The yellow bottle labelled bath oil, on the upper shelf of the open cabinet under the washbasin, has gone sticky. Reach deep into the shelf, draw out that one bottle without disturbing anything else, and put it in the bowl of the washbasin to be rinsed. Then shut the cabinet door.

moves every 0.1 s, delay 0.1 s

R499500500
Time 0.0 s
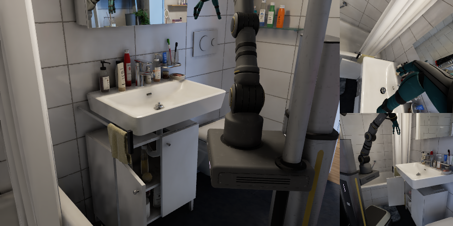C521 R541514574500600500400500507081t513490603i518589604m503590605e566518516

R499500499500501500500
R500500498499503499500
R502500495499506499500
R503501493498509499500
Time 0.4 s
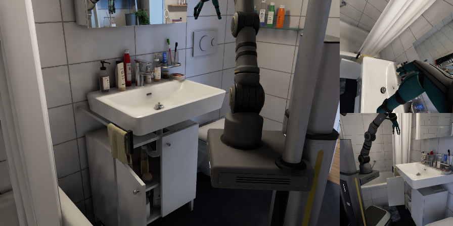C521 R541514573500600499400500509081t513490603i518589604m503590605e566518515

R506502489497512499500
R509505485495516499500
R511508482495519499500
R512511479494521500500
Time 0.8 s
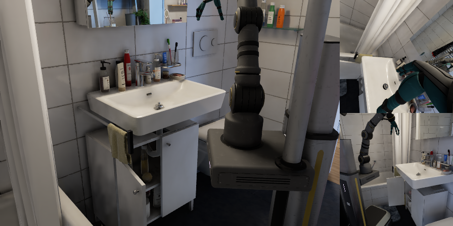C521 R544515569501600495403502523081t513490603i518589604m503590605e566513506

R511513479495519501500
R509514481495517501500
R506512485496513501500
R504509489497509501500
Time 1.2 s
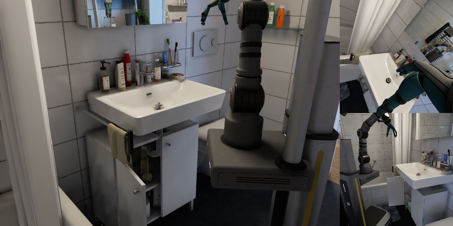C521 R547519563498599489410503543081t513490603i518589604m503590605e566509492

R502505494499505501500
R500503497
R499501499500501500500
hold
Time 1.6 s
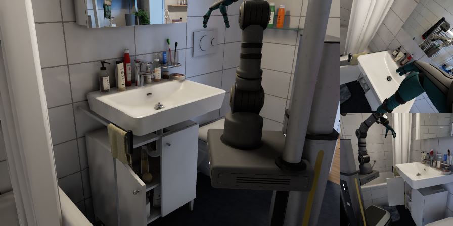C521 R548521560496599488413502549081t513490603i518589604m503590605e565509486

hold
hold
hold
R498500501
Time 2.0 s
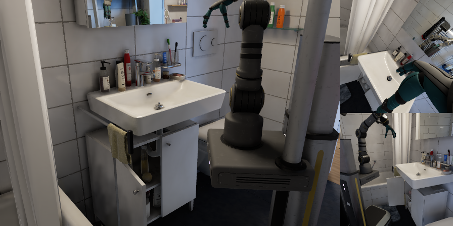C521 R548521560496599488413503549081t513490603i518589604m503590605e565509486

R498499501
hold
hold
R498500500
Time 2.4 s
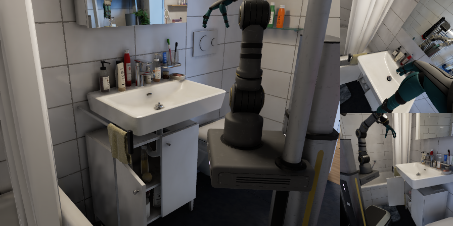C521 R548521560496599488413503549081t513490603i518589604m503590605e565509486

hold
hold
R499500500
R499502500
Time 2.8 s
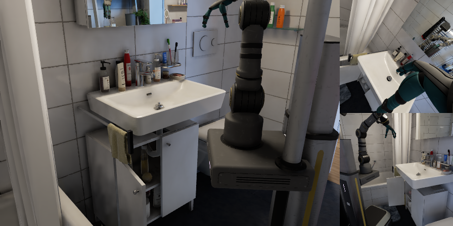C521 R548521560496599488413503549081t513490603i518589604m503590605e565509486

R499505500e500505500
R499509500e500510501
R499513500e500515501
R499517501e500518501
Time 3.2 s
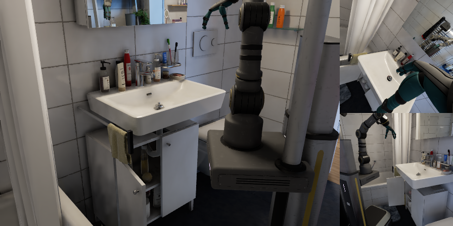C521 R548523560496599488413503549081t513490603i518589604m503590605e565510486

R499521501e500522501
R499525500e500525500
R499529500e500527499
R499532500e500527498
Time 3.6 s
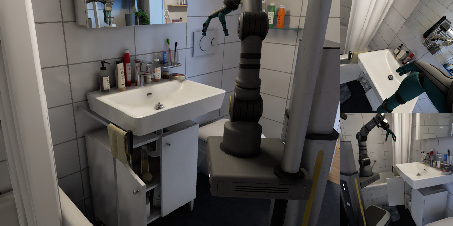C521 R548531560496599488413503549081t513490603i518589604m503590605e565517486

R499531500e500527498
R499530500e500527499
R499529500e500527499
R499527501e500527500
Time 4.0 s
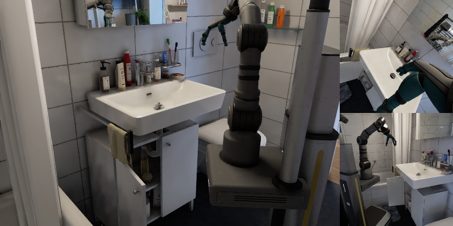C521 R548541560496599488413503549081t513490603i518589604m503590605e565526485

R499526501e500527501
R499527500e500527501
R499528500e500528500
R499529500e500528500
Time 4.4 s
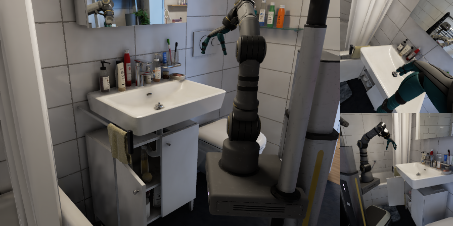C521 R548550560496599488413503549081t513490603i518589604m503590605e565535485

R499527500e500528501
R499528500e500528500
R499527500e500528501
R499528500e500528500
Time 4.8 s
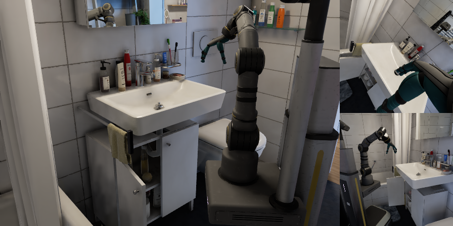C521 R548560560496599488413503549081t513490603i518589604m503590605e565544485

R499527500e500528501
R499528500e500528500
R499528500e500528500
R499527501e500528501
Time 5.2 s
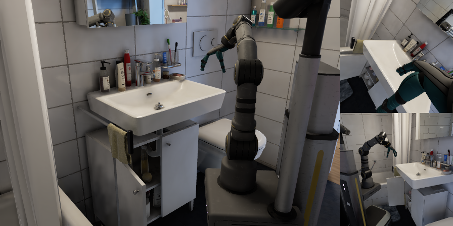C521 R548569560496599488413503549081t513490603i518589604m503590605e565553485

R499528501e500528500
R499527500e500528500
R499529500e500528500
R499527500e500528500
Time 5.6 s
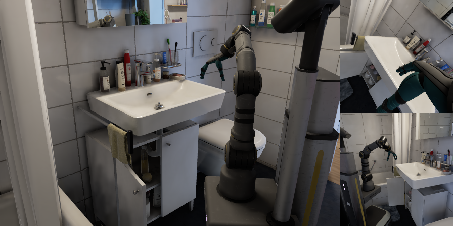C521 R548578560496599488413503549081t513490603i518589604m503590605e565563485

R499528500e500528500
R499527500e500528501
R499528500e500528500
R499528500e500528500
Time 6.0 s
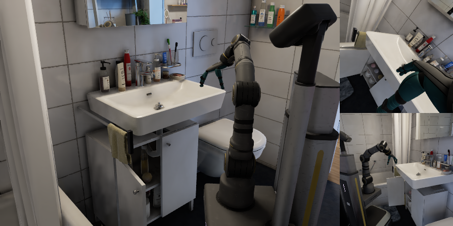C521 R548587560496599488413503549081t513490603i518589604m503590605e565572485

R499528500e500528500
R499529500e500528500
R499528501e500528501
R499528501e500528500
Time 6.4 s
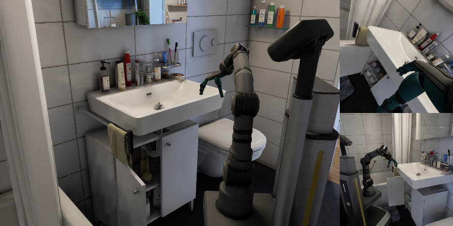C521 R548597560496599488413503549081t513490603i518589604m503590605e565581485

R499527500e500527500
R500527500e500527500
R500526500e500527500
R499527500e500527500
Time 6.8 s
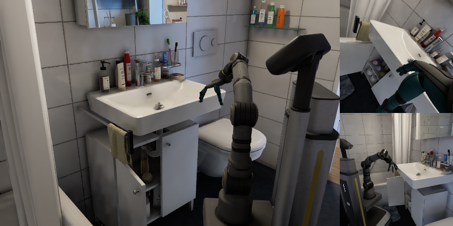C521 R548606560496599488413503549081t513490603i518589604m503590605e565590485

R499527500e500527500
R499526500e500527501
R499524500e500527502
R499521500e500527503
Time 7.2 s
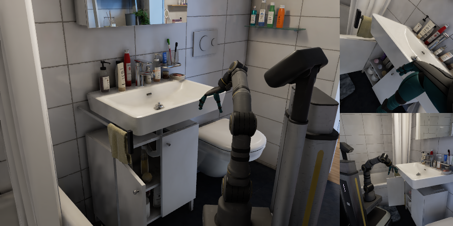C521 R548615560496599488413503549081t513490603i518589604m503590605e565599485

R499518500e501524503
R500513500e501517502
R499509500e500510501
hold
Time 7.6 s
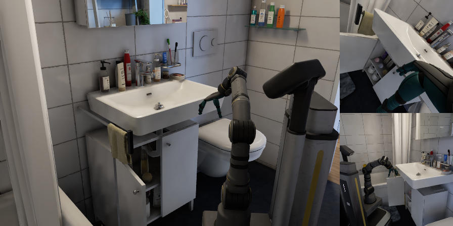C521 R548620560496599488413503549081t513490603i518589604m503590605e565608486

hold
hold
hold
hold
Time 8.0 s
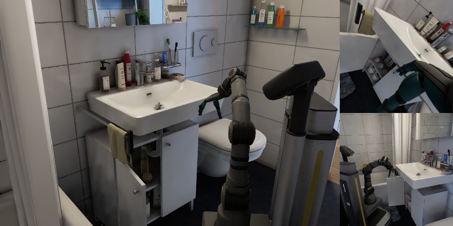C521 R548621560496599488413503549081t513490603i518589604m503590605e565609486

hold
hold
hold
Re504500500
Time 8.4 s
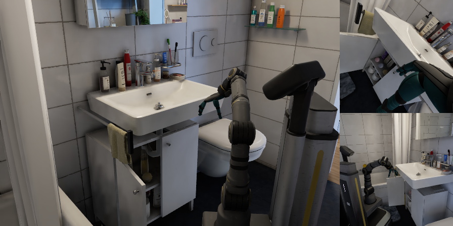C521 R548621560496599488413503549081t513490603i518589604m503590605e565609486

hold
hold
R499502500499502500500e506500498
R498505500499504500500
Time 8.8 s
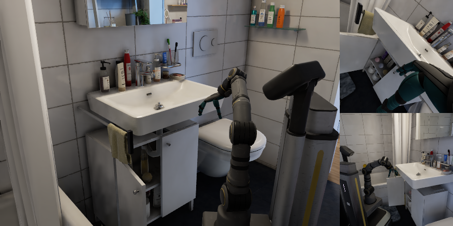C521 R548621560496599488413503549081t513490603i518589604m503590605e566609486

R496510499498506501500
R495516498497510502500
R494523497495513503500
R492529496494517504500
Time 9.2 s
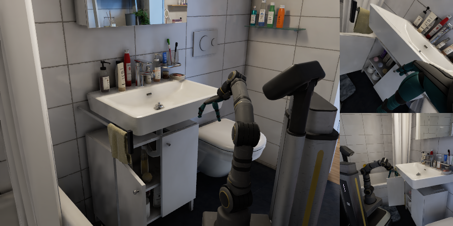C521 R546625560494599486417503556081t513490603i518589604m503590605e568609483

R490535496494519505500
R488539496494521505500
R486543497494522506500
R483544498494523507500
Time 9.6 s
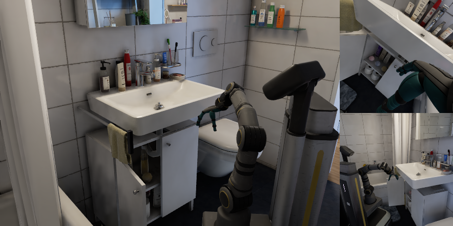C521 R543637558484597481431503573081t513490603i518589604m503590605e571609475

R478545501495523507500
R474545503496522508500
R469545506497522508500
R465544508498522509500
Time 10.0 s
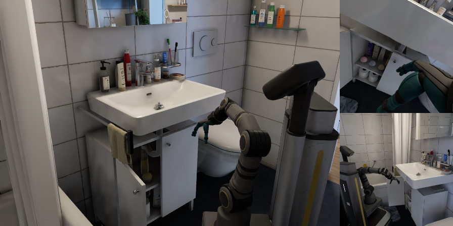C521 R535651559471594481452503588081t513490603i518589604m503590605e572610469

R461542511498522510500
R459540512499522511500
R458538512500522511500
R457537512501522511500
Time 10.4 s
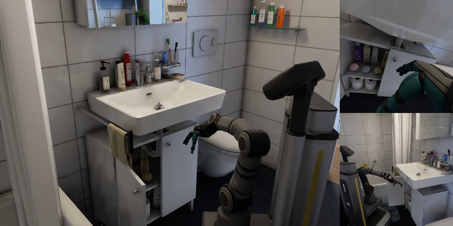C521 R522665563457589488475501597081t513490603i518589604m503590605e571610469

R456535512502522512500
R456534511502521513500
R459531509502519514500
R462528508502518513500
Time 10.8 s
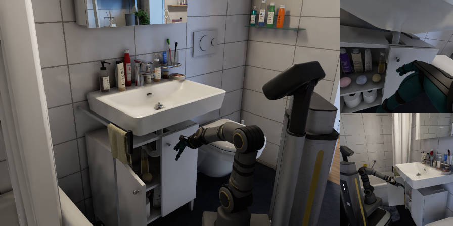C521 R508677567444583502500498600081t513490603i518589604m503590605e568609474

R465528507503518513500
R465528507504518514500
R464528506505517516500
R464528505505516517500e458507529
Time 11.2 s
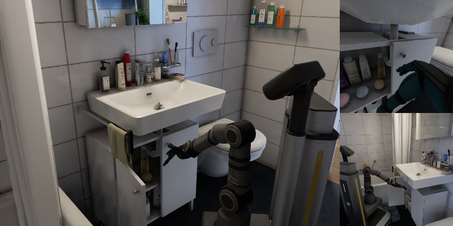C521 R496686570434573517521496598081t513490603i518589604m503590605e563609484

R468529504506516518500
R471530504506516518500
R476530504507516518500
R478530504507515518500
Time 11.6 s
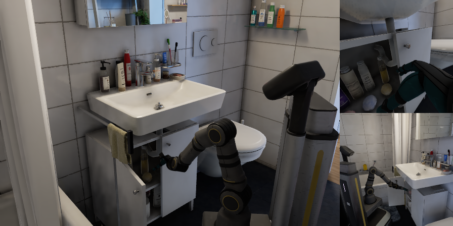C521 R485695572425557534539497592081t513490603i518589604m503590605e549612494

R483530503507514518500
R486528502508512518500
R491525502507510516500
R494520501507509513500
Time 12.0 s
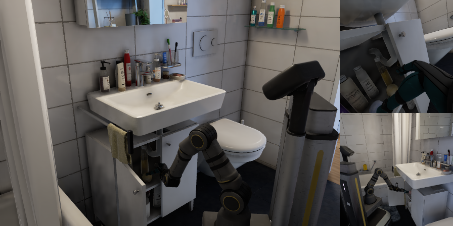C521 R479704574422538550554499584081t513490603i518589604m503590605e533620501

R496515501505507510500
R498511500504505507500
R499507500503503505500
hold
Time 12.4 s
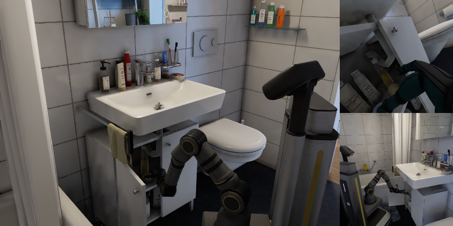C521 R478709575423526558560500580081t513490603i518589604m503590605e524628505

hold
hold
hold
hold
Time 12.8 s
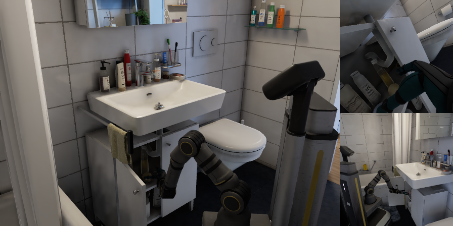C521 R478709575423524559561500580081t513490603i518589604m503590605e523630505

hold
R501500501
hold
hold
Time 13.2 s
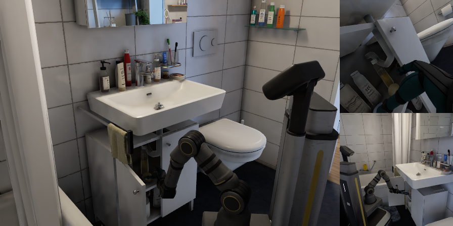C521 R478709575423524559561500580081t513490603i518589604m503590605e523630505

hold
hold
R498500503t500505501i500495501m500495500
R495502507499501499500
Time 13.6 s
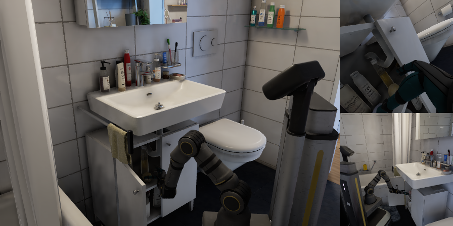C521 R478709575423524559561500580081t513490603i518589604m503590605e523630506

R492505515498503498500i500495501m500495500
R488508521498505498500t500505501i500497501m500499500
R484511530497507497500t500514502i500492502m500496501
R479513536496509496500t500504501i500499500m500499500
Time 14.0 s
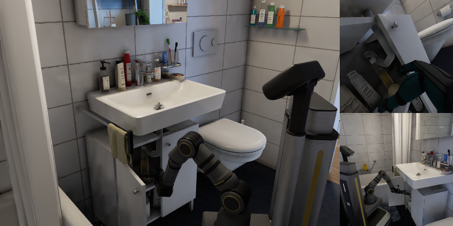C521 R476711580425526561563501577075t513496605i518583606m503584605e521631507

R476515543496510496500t500509501i500495501m500496500
R475516547495511495500t500515500i500491500m500494500
R478518549495511495500t500494499i500503499m500501500
R485518549495510495500
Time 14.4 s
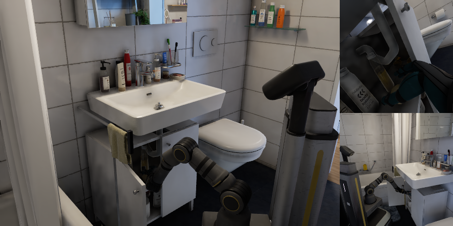C521 R468717595434533568572501569054t513510606i518574607m504579606e517640512

R497519548496508496500
R507518545496506497500m500501500
R512516539497505497500
R513513532498504498500
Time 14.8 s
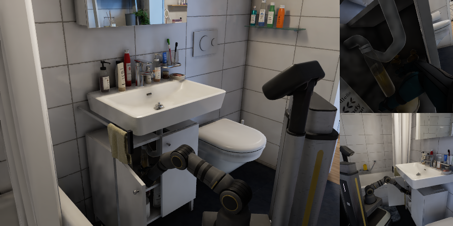C521 R467722609442538572578500563073t513497605i518582606m503583606e515653519

R511510523498503498500
R508507516
R505504509
hold
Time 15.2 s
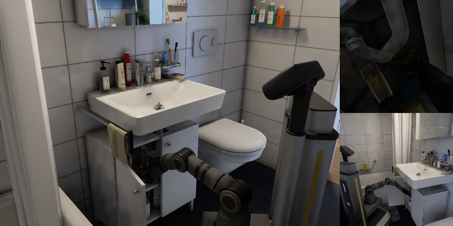C521 R471727618446542573580500559074t513497605i518582606m503583606e516659524

hold
hold
hold
R498500503
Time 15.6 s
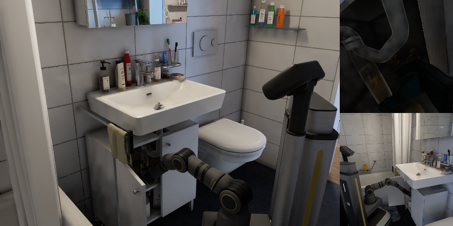C521 R471727619446542573580500559074t513497605i518582606m503583606e517659524

R495500507
R491501512
R487501516
R486502518
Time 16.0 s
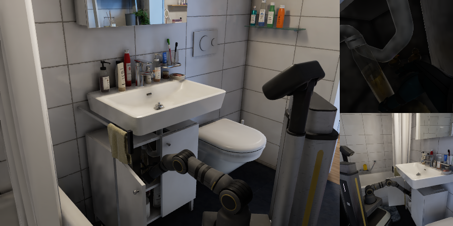C521 R469727621446542573580500559074t513497605i518582606m503583606e517662525

R486501518
R488501516
R491500513
hold
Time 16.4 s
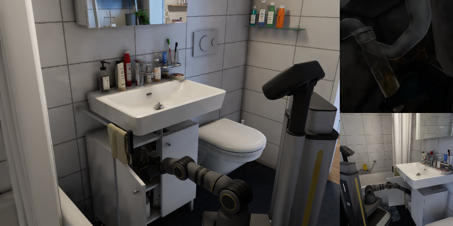C521 R465728627446542573581500559074t513497605i518582606m503583606e518671527

hold
R499499501
hold
hold
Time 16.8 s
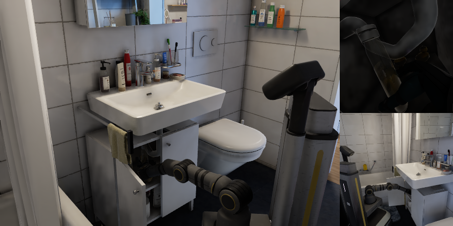C521 R464728628446542573580500559074t513497605i518582606m503583606e518675528

R500500500
Rt500504500i500495500m500495500
Rt500510500i500490500m500489500
Rt500510500i500489500m500489500
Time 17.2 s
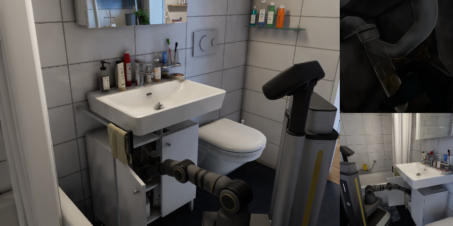C521 R464728628446542573580500559068t513499605i518579606m503580606e518676528

Rt500509500i500490500m500488500
Rt500509500i500489500m500488500
Rt500509500i500490500m500496500
Rt500496499i500499499m500503499
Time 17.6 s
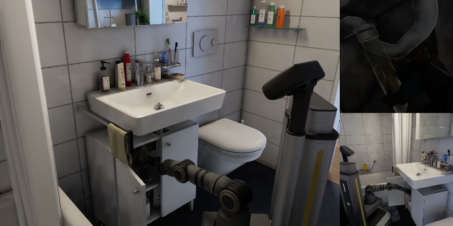C521 R464728629446542573580500559045t513509605i518566606m504567606e518676528

Rt500508499i500495499m500496499
Rt501520497i499488498m500491498
Rt502529494i499482496m500488497
hold
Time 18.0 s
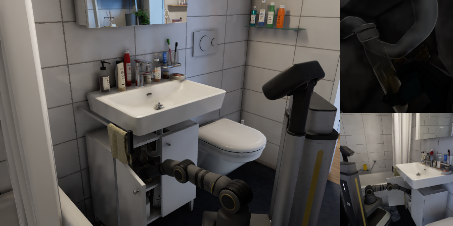C521 R464728629446542573580500559042t513510605i518565605m503566605e518676528

Rt502529493i500480495m500487497
hold
hold
hold
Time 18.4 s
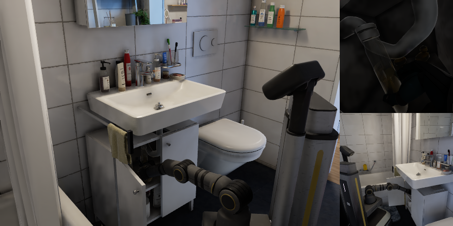C521 R464728628446542573580500559041t513511605i518564605m503565605e518676528

hold
R500496497
R500494493501500500500
R496493487504500500500
